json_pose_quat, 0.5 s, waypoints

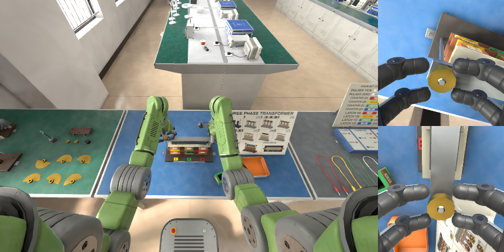R 544 -135 1012, 0 0 -100, 100 7 0, 22, tips 19 -19 130, 18 19 130, -18 19 131, -18 -19 131. L 546 134 1011, 0 0 -100, 30 -95 0, 23, tips 19 19 130, 18 -20 130, -18 -19 131, -18 19 130. Base. Head 0 52. Camera 110 0 1687, 61 0 -79, 0 -100 0
{"right": {"position": [0.544, -0.135, 1.012], "rotation": [0.002, -0.681, -0.732, 0.001], "gripper": 0.022, "thumb": [0.019, -0.019, 0.130], "index": [0.018, 0.019, 0.130], "middle": [-0.018, 0.019, 0.131], "ring": [-0.018, -0.019, 0.131]}, "left": {"position": [0.546, 0.134, 1.011], "rotation": [0.001, -0.989, -0.151, 0.000], "gripper": 0.023, "thumb": [0.019, 0.019, 0.130], "index": [0.018, -0.020, 0.130], "middle": [-0.018, -0.019, 0.131], "ring": [-0.018, 0.019, 0.130]}, "base": [0.000, 0.000, 0.000], "head": [0.000, 0.909]}

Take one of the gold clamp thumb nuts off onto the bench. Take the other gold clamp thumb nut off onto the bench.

{"right": {"rotation": [0.001, -0.892, -0.451, -0.001], "gripper": 0.008, "thumb": [0.019, -0.012, 0.130], "index": [0.018, 0.011, 0.131], "middle": [-0.018, 0.011, 0.131], "ring": [-0.018, -0.011, 0.131]}, "left": {"position": [0.547, 0.134, 1.011], "rotation": [0.002, -0.981, 0.196, 0.001], "gripper": 0.010, "thumb": [0.019, 0.012, 0.130], "index": [0.018, -0.013, 0.131], "middle": [-0.018, -0.010, 0.131], "ring": [-0.018, 0.011, 0.130]}}
